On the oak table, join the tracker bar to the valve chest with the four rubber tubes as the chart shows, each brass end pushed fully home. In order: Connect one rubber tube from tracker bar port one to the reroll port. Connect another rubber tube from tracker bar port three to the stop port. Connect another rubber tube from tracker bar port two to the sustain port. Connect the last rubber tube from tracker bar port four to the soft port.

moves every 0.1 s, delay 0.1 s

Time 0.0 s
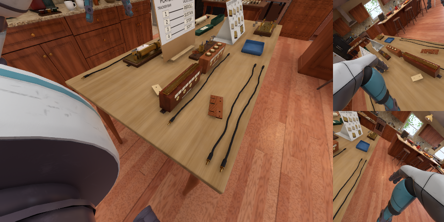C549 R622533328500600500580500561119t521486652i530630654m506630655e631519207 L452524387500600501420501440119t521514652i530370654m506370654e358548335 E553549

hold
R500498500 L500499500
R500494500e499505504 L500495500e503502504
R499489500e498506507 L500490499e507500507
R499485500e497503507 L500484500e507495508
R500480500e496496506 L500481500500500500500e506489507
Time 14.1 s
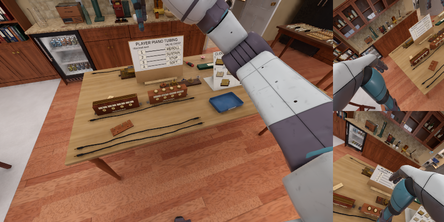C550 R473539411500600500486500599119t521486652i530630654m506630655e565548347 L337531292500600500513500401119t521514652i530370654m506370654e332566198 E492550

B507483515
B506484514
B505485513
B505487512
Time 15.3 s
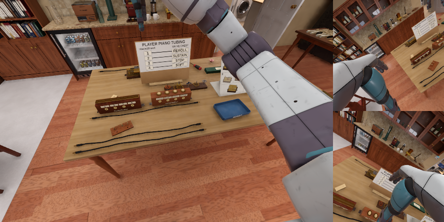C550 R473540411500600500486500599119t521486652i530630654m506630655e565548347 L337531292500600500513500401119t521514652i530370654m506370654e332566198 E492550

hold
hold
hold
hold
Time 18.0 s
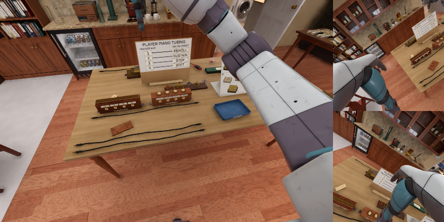C550 R473539411500600500486500599086t521486652i522629653m508555595e565548347 L337531292500600500513500401086t521514652i522371653m509445593e332566198 E492550

L500501501
Rm500500499 L499503503
L498505506500499499500
L498507510e500503504
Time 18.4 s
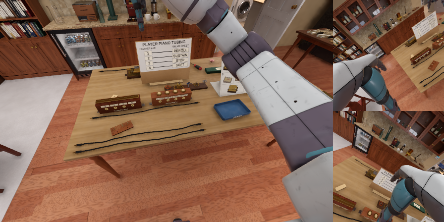C550 R473539411500600500486500599085t521486652i522629653m509554593e565548347 L337531293500600500513500401086t521514652i522371653m509445593e332566198 E492550

L497510513500498498500e500504505
L497514516500498498500e501507506
L496516519500498497500e501508506
L496518522501498497500e501507507
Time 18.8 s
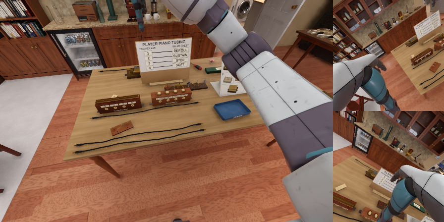C550 R473539411500600500486500599085t521486652i522629653m509554593e565549347 L336536299503600500515500401086t521514652i522371653m509445593e332567200 E492550

L496523525500497497500e501509508
L497525528501497497500e502511509
L498527530501497497500e502510510
L499531532500497497500e502511511
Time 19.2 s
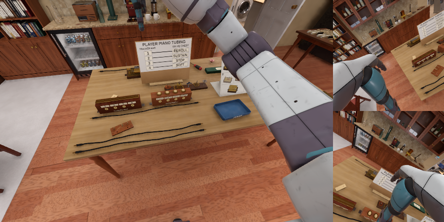C550 R473539411500600500486500599085t521486652i522629653m509554593e565548347 L335545309507600500519499402086t521514652i522371653m509445593e333570203 E492550

L500533534500497498500e503514514
L501534536501497498500e503514515
L502538538501496498500e503512515
L504542538500497498500e504514516
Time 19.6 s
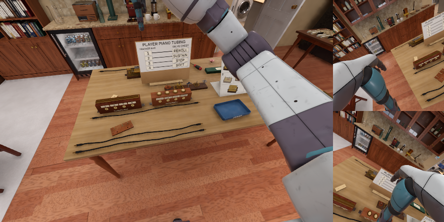C550 R473540411500600500486500599085t521486652i522629653m509554593e565548347 L335561325512599500524497403086t521514652i522371653m509445593e334575210 E492550

L507541539500497499500e504514518
L509542539e504513518
L512545540500498500500e505514519
L513543540e505513519
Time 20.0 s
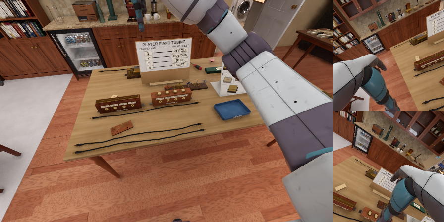C550 R473540411500600500486500599085t521486652i522629653m509554593e565548347 L338576339513599499526495404086t521514652i522371653m509445593e335578215 E492550

L515544539e505512519
L517546537501499501500e505511518
L519544536501499502500e505509518
L520542534501500502500e505507518
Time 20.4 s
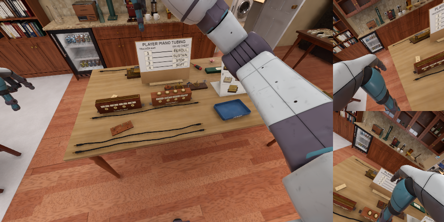C550 R473539411500600500486500599085t521486652i522629653m509554593e565549347 L344594355513599498528495404086t521514652i522371653m509445593e337582224 E492550

L521543531501501502500e505506518
L521541529501502503500e504505517
L521539527501502503500e504503517
L521538525501502503500e504503517
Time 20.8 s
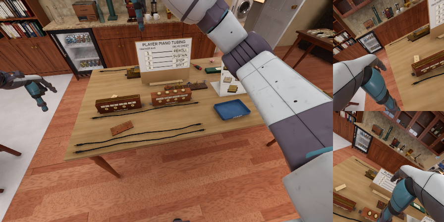C550 R473539411500600500486500599085t521486652i522629653m509554593e565548347 L352611368509600498526495404086t521514652i522371653m509445593e339584232 E492550

L520534523501502504500e504501516
L519532520501502504500e503501515
L519530517502503504500e503500513
L517528515501503503500e503500512
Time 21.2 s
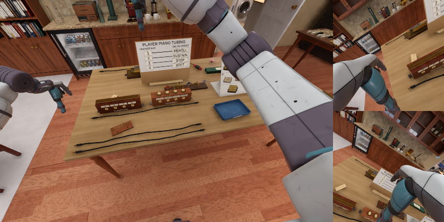C550 R473539411500600500486500599085t521486652i522629653m509554593e565548347 L360625376504600498524497403086t521514652i522371653m509445593e340585240 E492550

L515524514501503503500e503499512
L514522511501502503500e502499511
L513520509501502503500e502499509
L510515508501502502500e501499507
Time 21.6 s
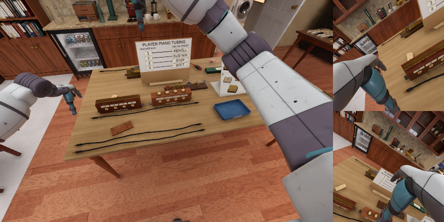C550 R473540411500600500486500599085t521486652i522629653m509554593e565548347 L366635382499600498520498402086t521514652i522371653m509445593e342585245 E492550

L508512507501502502500e501499506
L506511504e501500505
L504507503501501501500e501499503
L503503502e501499501
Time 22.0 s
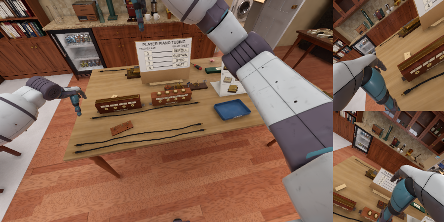C550 R473539411500600500486500599085t521486652i522629653m509554593e565548347 L369640384497600499518500402086t521514652i522371653m509445593e342584248 E492550

L502503500500501500500e500500501
hold
hold
hold
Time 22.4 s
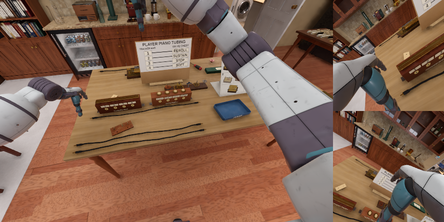C550 R473539411500600500486500599085t521486652i522629653m509554593e565548347 L370641384497600499517500401086t521514652i522371653m509445593e342584248 E492550

hold
hold
R502503500t500502500i500491502 L500499500t500498500i500509502
R506507501t500505501i500488502 L500498500t500495501i500512502
R515516502t500508501i500486501 L500496500t500492501i500514501
